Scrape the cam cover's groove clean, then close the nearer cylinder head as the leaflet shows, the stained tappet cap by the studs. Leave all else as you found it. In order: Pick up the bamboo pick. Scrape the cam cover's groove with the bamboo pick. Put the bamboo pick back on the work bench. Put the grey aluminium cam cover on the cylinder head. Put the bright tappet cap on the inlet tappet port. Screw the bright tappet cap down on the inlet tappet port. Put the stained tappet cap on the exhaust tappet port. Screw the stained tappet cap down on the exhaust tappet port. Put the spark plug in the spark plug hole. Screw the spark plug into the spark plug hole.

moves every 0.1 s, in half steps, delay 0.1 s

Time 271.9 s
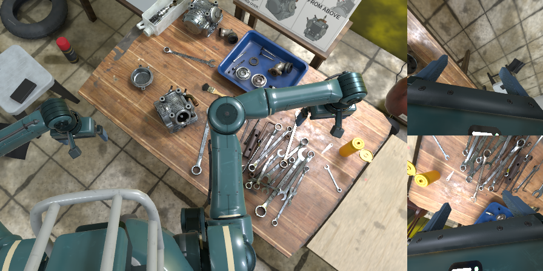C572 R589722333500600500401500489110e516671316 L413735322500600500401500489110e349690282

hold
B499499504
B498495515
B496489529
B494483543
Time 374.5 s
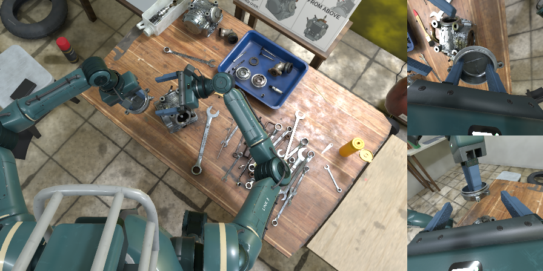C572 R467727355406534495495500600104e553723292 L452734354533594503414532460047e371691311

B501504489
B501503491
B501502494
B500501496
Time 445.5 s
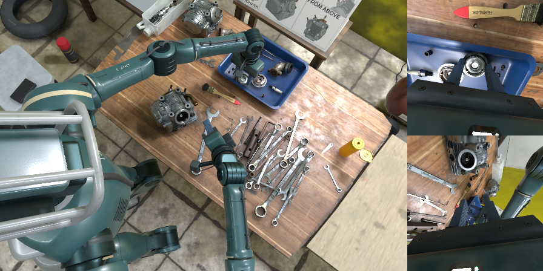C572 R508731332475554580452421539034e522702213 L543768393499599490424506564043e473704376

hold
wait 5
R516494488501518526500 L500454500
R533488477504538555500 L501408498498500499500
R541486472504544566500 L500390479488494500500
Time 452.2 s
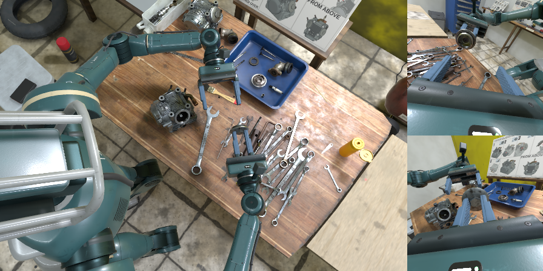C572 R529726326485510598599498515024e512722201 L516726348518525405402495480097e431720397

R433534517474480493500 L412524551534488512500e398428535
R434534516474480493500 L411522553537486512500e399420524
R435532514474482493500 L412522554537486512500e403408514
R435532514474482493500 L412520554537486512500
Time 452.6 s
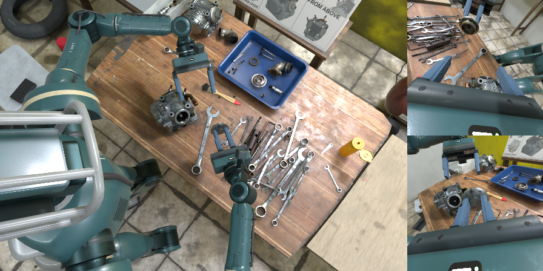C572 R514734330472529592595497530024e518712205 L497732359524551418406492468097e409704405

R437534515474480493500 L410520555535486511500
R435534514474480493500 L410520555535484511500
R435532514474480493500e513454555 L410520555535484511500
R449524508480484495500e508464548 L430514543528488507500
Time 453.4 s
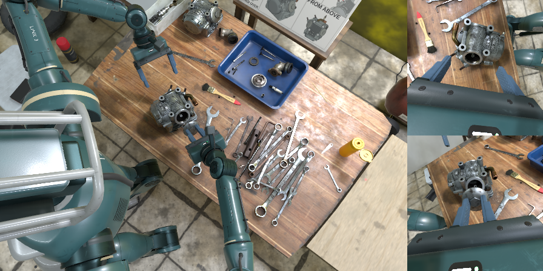C572 R494744334458555572587502550024e523698221 L469738377529581449414499450097e384665399

hold
hold
R500498500 L502500501
hold
hold
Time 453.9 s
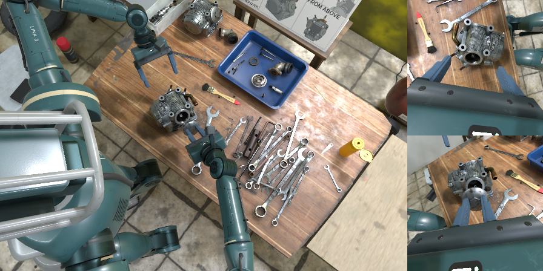C572 R494744334458555572587501550024e523697221 L469738377528581449414499450097e384666399

hold
L517528478502500501500
L532554456502498501500
L530560455
L520548468
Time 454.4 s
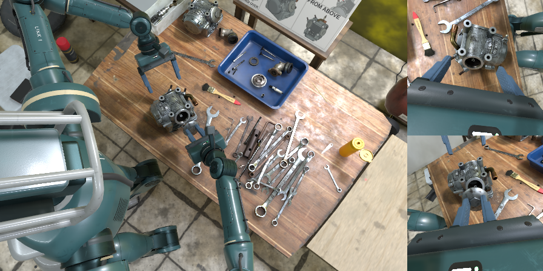C572 R494744334458555572587501550024e523697221 L473744372528582450414498449097e388671401

L510526483
L502508492
hold
hold
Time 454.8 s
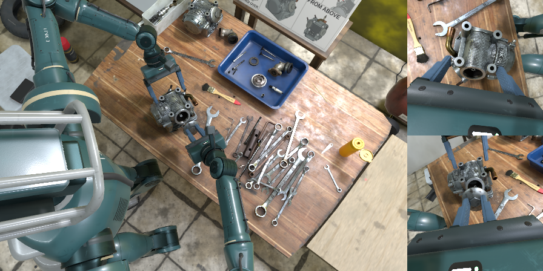C572 R494744334458555572587501550024e523697221 L475751368528582450414498449097e391677403

hold
hold
L502500501500500500473
hold
L500500500
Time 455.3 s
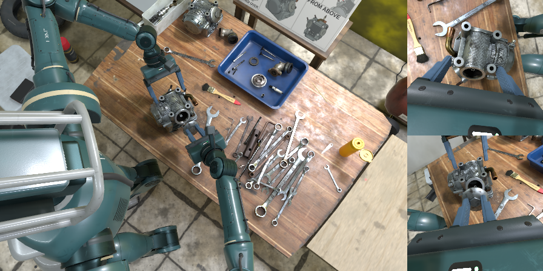C572 R494744334458555572587501550024e523697221 L475751368528582450414498449091e391677403

hold
hold
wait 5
R494504506521472466500
R490506513541444431500
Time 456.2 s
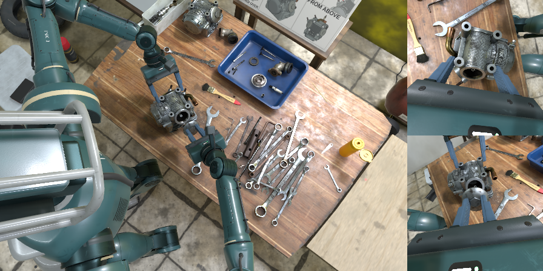C572 R494744334458555572587501550024e523697221 L475751368528582450414498449082e391677403

R490510513550434416500e491540511
R493510512550436416500e493532505
R492510509550436416500e492532507
R493508508550436416500e491532504
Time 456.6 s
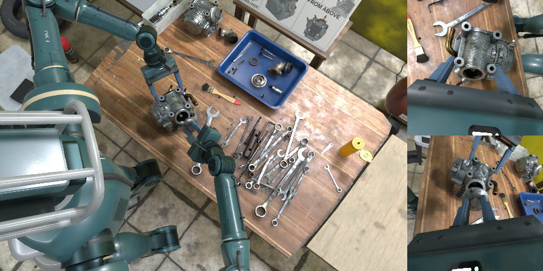C572 R492746337457555572543442570024e521706223 L475751368528582450414498449082e391677403

R496506507550436416500e491530504
R496508507550434416500e490528506
R496508507550434416500e490526506
R496506507551436417500e491522504
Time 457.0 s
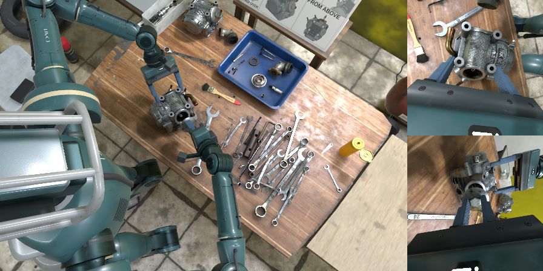C572 R491747338457555571466417544024e519712224 L475751368528582450414498449082e391677403

R496506507551436417500e493520505
R496506507551436414500e492518507
R496506507551436414500e492518507
R498506508550436416500e492516509
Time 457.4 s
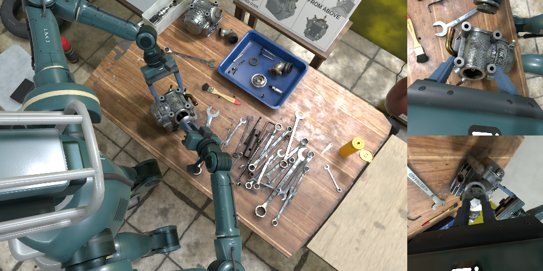C572 R490749340457555572414450486024e517717225 L475751368528582450414498449082e391677403

R498506508550436416500e493514508
R498504508550434416500e493512508
R498504508551434414500e493512508
R498504508552436415500e494510506
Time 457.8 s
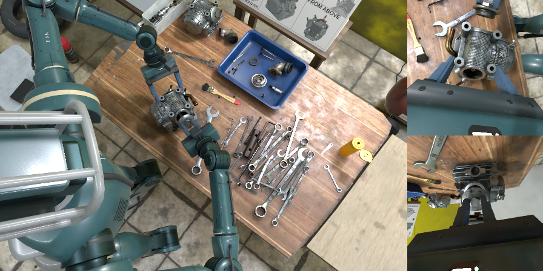C572 R490750342457555572423520439024e515720227 L475751368528582450414498449082e391677403

R496502507551436417500
R496502507550436416500
R496504507550436416500
R496504507550436416500
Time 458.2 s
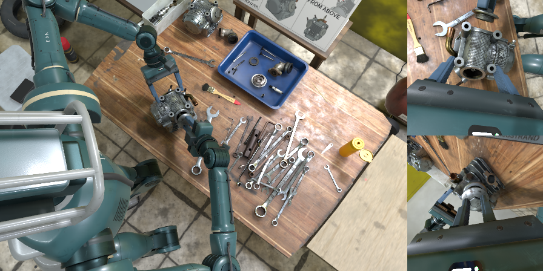C572 R489751343457555572487575435024e514722229 L475751368528582450414498449082e391677403

R496502507550436416500e497504505
R496502507549440422500e499502506
R495506509530462450500
R491508511511486481500
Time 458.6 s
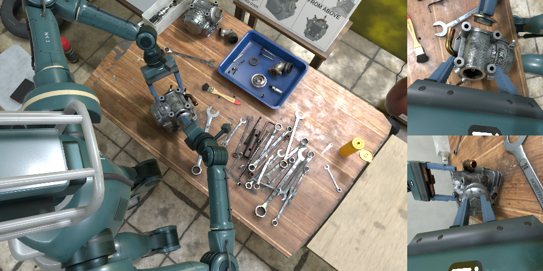C572 R488751345457555572559578476024e513724230 L475751368528582450414498449082e391677403

R492506509
R496506507
hold
R498504503500500500500
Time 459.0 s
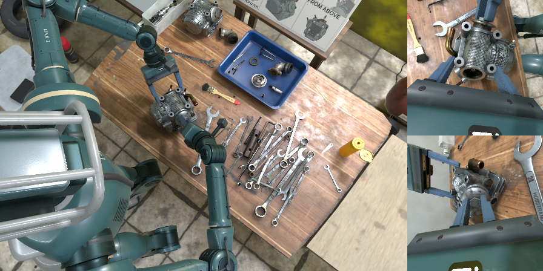C572 R487752346457554572566573484024e513724232 L475751368528582450414498449082e391677403

R498504503
hold
R498504503494506506500
R498504503478528536500
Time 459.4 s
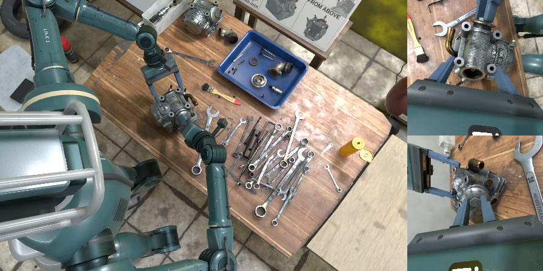C572 R487753346456554572566573485024e512724232 L475751368528582450414498449082e391677403

R498504503460552567500
R498504503450564582500e501496503
R497504501448566585500
R498502499448566588500e503494499
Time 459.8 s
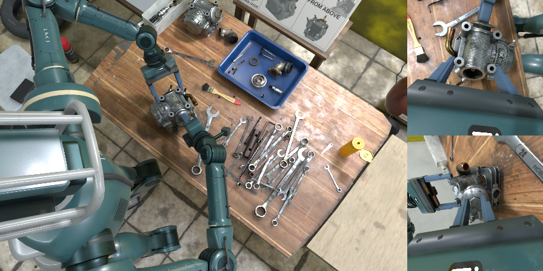C572 R487753347457555572523584450024e512724232 L475751368528582450414498449082e391677403

R498502499448566588500
R497500498449564586500
R497500498449564586500e504494497
R497500498449566586500
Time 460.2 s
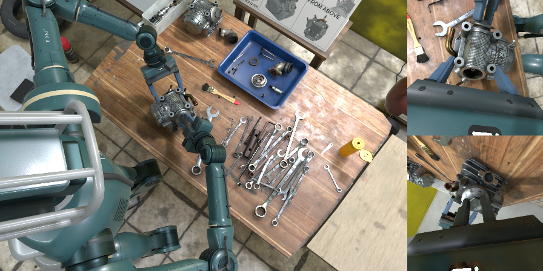C572 R487754347457554572446549431024e513724232 L475751368528582450414498449082e391677403

R497500498449566586500
R497500498449564586500
R497498498449564586500e504492500
R498498499449566586500
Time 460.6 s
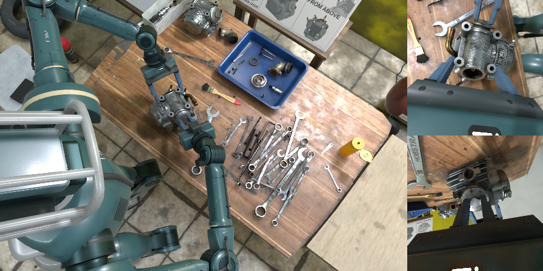C572 R486754346457554572410478462024e513723232 L475751368528582450414498449082e391677403

R497498501448566588500
R497498501448566585500e505488503
R497498501448564585500e508482502
R497498501449564586500
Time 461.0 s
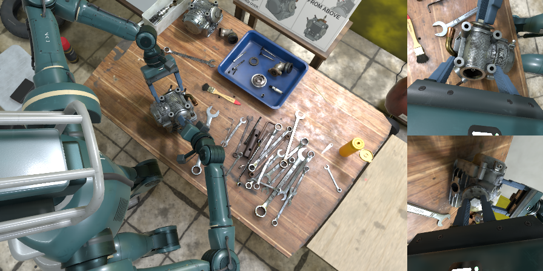C572 R486754346457555572440423522024e514721232 L475751368528582450414498449082e391677403

R499498502449566586500
R499498502449566586500e508484502
R500498500449564586500
R500498500449564586500
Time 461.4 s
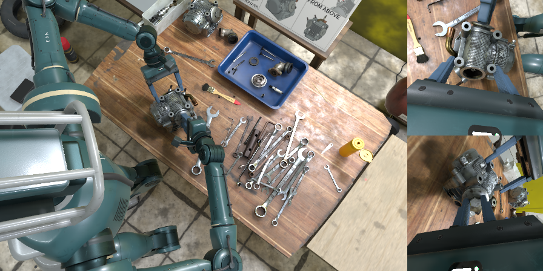C572 R486753347457554572514425565024e516718232 L475751368528582450414498449082e391677403

R502498501448566585500
R502500501448564585500e509476505
R502500501449564586500
R502500501449566586500
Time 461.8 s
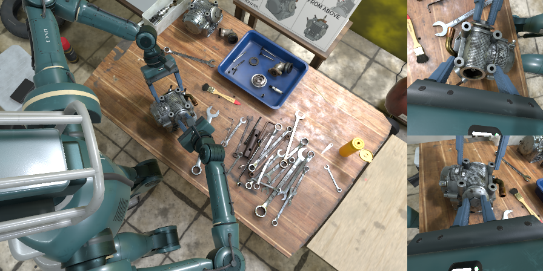C572 R486753347457555572577481560024e517714233 L475751368528582450414498449082e391677403

R503500499450562580500
R503498495469538551500
R504494493489514519500
R505494491
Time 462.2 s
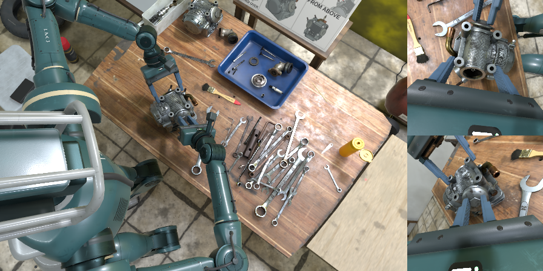C572 R486753347457554572588542522024e518711234 L475751368528582450414498449082e391677403

hold
hold
R503496495521474463513e500500496
R503498495542446429500
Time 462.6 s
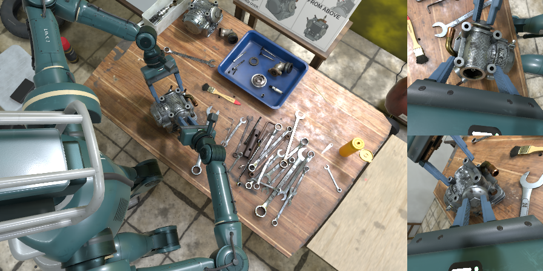C572 R486753347457554572588544520024e518711233 L475751367528582450414499449082e391677403

R503498495550434416500
R501500498551434414500
R500498500552436415500e495516497
R500500500551436417500
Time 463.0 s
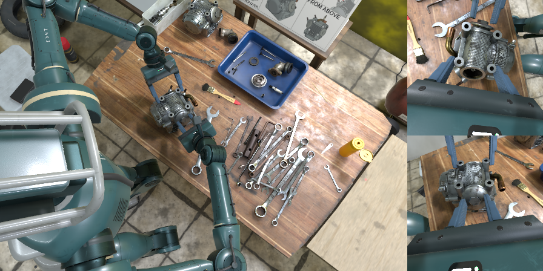C572 R487753346457555572576480561037e517715232 L475751367528582450414499449082e391677403

R500500500550436416500
R499500502550436416500
R499500502550434416500
R500500500551434414500e496508500
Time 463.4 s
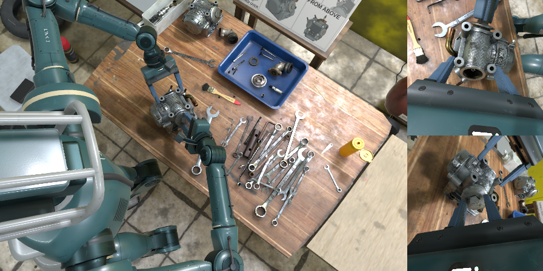C572 R487753346457555572513425565037e516718231 L475751367528582450414499449082e391677403

R500502500551436414500
R500500500550436416500
R500500500550434416500
R500500500550434416500e497506501
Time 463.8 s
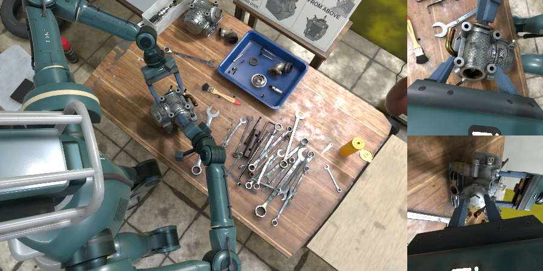C572 R487753346457555572440423522037e514721231 L475751367528582450414499449082e391677403

R500500500550436416500
R499500502551436417500
R499500502551436417500e498504499
R500500500550436416500
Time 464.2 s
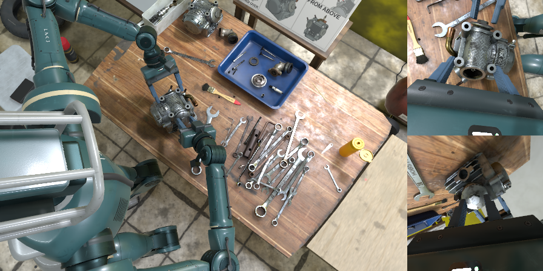C572 R487753346457554572410477463037e514723231 L475751367528582450414499449082e391677403

R501500498551436414500
R500502500550436416500
R499502502550436416500
R499500502550436416500e499500502
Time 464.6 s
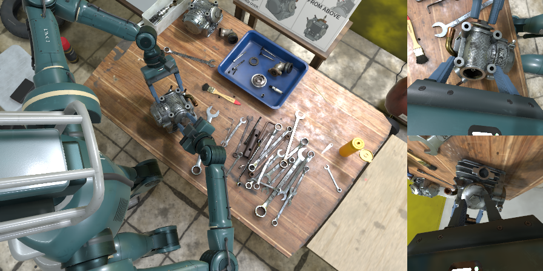C572 R487753346457555572444546431037e513724231 L475751367528582450414499449082e391677403

R499502502550436416500
R498502503547440421500
R498502503531462449500
hold
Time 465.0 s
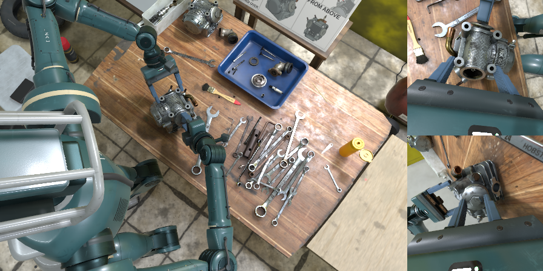C572 R486753346457555572516583446037e512724232 L475751367528582450414499449082e391677403

hold
R500500500500500500500
hold
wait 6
R500502500500500500473
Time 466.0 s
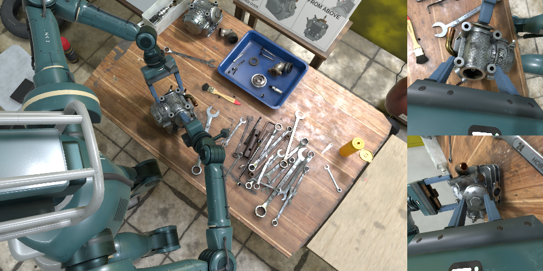C572 R486753346457555572527584452037e512725232 L475751367528582450414499449082e391677403

hold
hold
hold
R500498500
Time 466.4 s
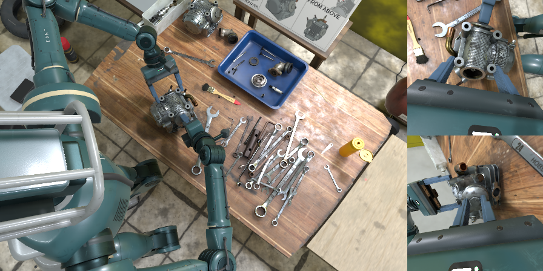C572 R486754346457555572527584452024e512725232 L475751367528582450414499449082e391677403

hold
R500498500489514519500
R500498500469538551500e504494500
R500498500455558576500
R500498500450564584500
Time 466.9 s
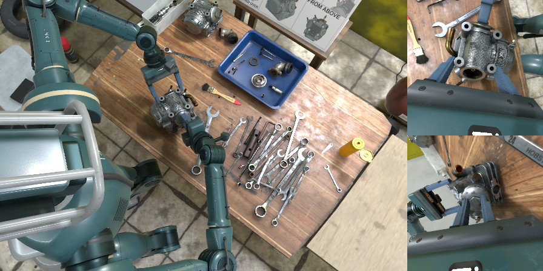C572 R486754346457555572505581442024e512725232 L475751367528582450414499449082e391677403

R500498500450564584500e503492502
R500498500450564584500
R500498500449564586500
R500498500450564584500e504492500
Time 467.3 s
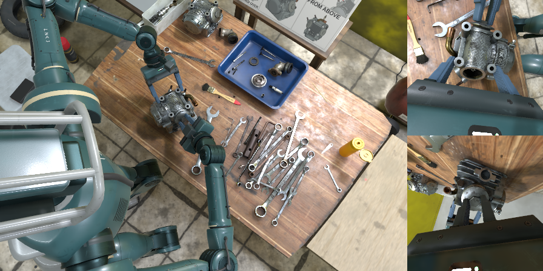C572 R486754346457555572435536434024e513724232 L475751367528582450414499449082e391677403

R500498500450564584500
R500498500450564584500
R500498500450564584500e504492500
R502498501450564584500
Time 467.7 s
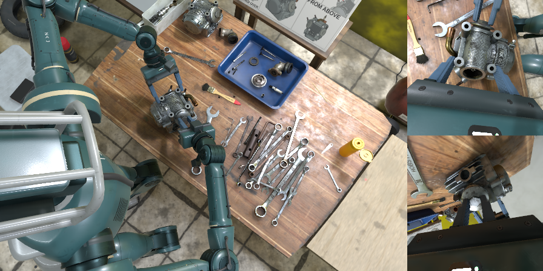C572 R486754346457555572410465473024e513723232 L475751367528582450414499449082e391677403

R502498501450564584500
R502498501450564584500e504490500
R500498500449566583500
R501498498449566583500
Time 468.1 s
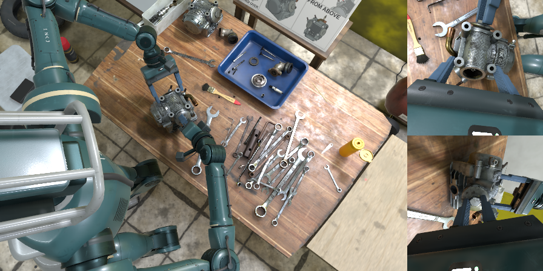C572 R486754347456554572450419531024e514721232 L475751367528582450414499449082e391677403

R501498498450566584500e507488499
R501498498449564586500
R501498498450564584500
R501500498449564586500e506482501
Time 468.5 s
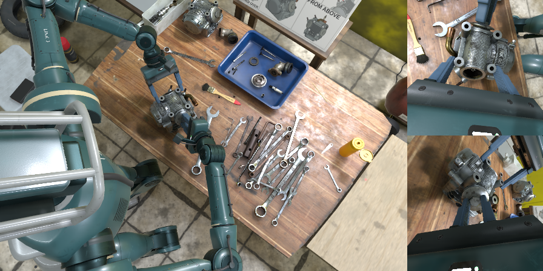C572 R486754347457554572525431568024e515719232 L475751367528582450414499449082e391677403

R501500498449564583500
R501500498449564583500
R501500498450564584500
R501500498449564586500
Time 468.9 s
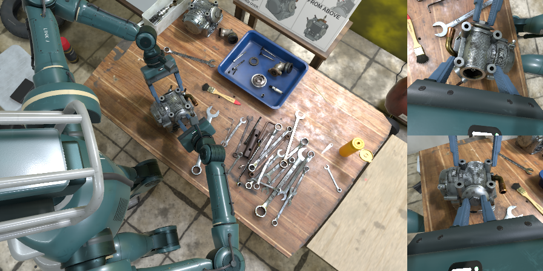C572 R486754347457555572582492556024e517715233 L475751367528582450414499449082e391677403

R501500498460550567500e508478502
R501500498480526532500
hold
hold
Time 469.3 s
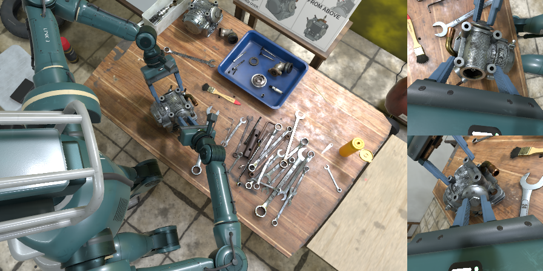C572 R486754347457554572588543520024e518712233 L475751367528582450414499449082e391677403

hold
R502498497520472465513
R503498495542446429500
R503496495550436416500
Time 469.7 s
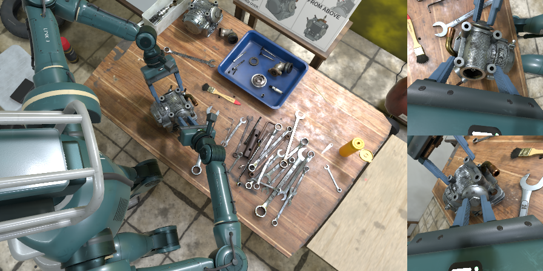C572 R486754347456554572590534529024e518712233 L475751367528582450414499449082e391677403

R499500497551436414500
R500500500550436416500e495514497
R500500500550436416500
R500500500550436416500
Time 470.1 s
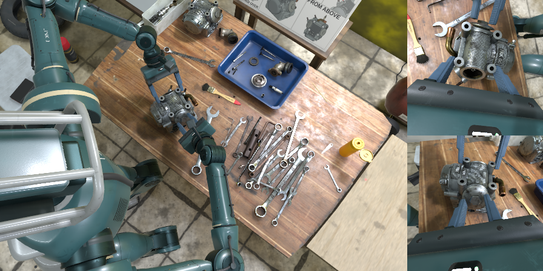C572 R487753346457555572564463567037e516717232 L475751367528582450414499449082e391677403

R497502501550434416500
R499500502550436416500e496510500
R500500500550436416500
R503500499550436416500
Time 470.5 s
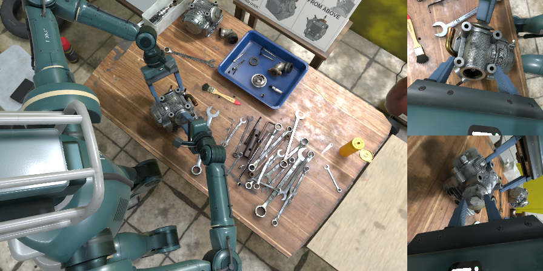C572 R487753346457555572493419558037e515720232 L475751367528582450414499449082e391677403

R502500501550434416500
R499502502550434416500e497504501
R499500502551436417500
R500500500552436415500
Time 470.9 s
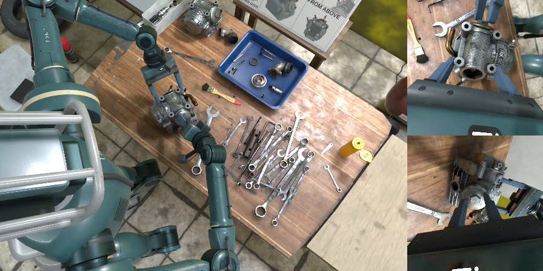C572 R487753346457555572427432507037e514722232 L475751367528582450414499449082e391677403

R501500498551436414500
R500500500550436416500e500500500
R500500500550436416500
R500500500551436414500
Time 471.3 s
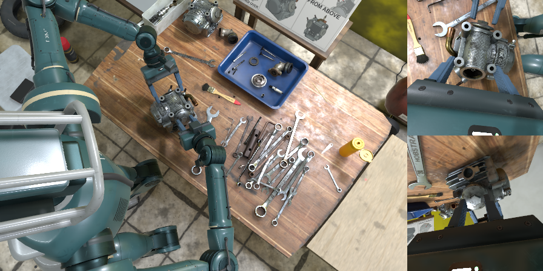C572 R487753346457554572413494452037e513723231 L475751367528582450414499449082e391677403

R498500499550436416500
R499500502550436416500
R499502502550434416500
R498502503550436416500e501500503
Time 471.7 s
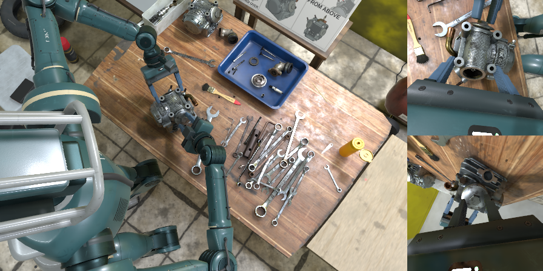C572 R487753346457554572461561431037e512724231 L475751367528582450414499449082e391677403

R498502503547440421500
R499500502531462449500
hold
R500500500501498498500
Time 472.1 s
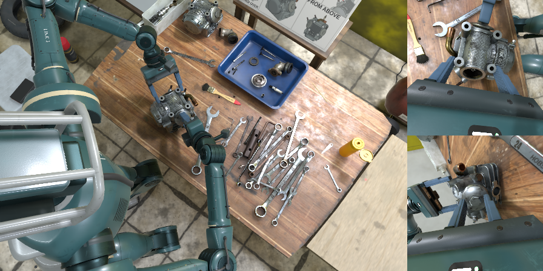C572 R486753347457555572525584452037e512725232 L475751367528582450414499449082e391677403

hold
R499500502500500500500
R499500502500500500473
hold
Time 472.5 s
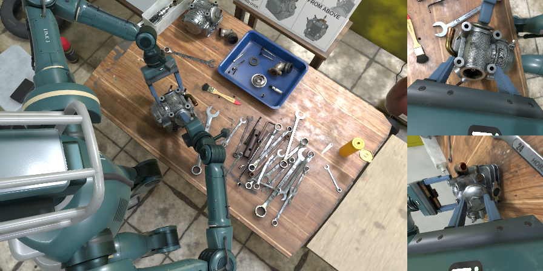C572 R486753347457555572527584452037e512725232 L475751367528582450414499449082e391677403

hold
hold
hold
hold
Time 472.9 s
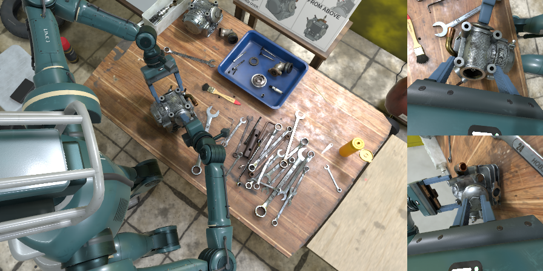C572 R486754347457555572527584452024e512725232 L475751367528582450414499449082e391677403

R499500502497504505500
R499500502480526535500
R499500502461550565500
R499500502451564583500e503494499
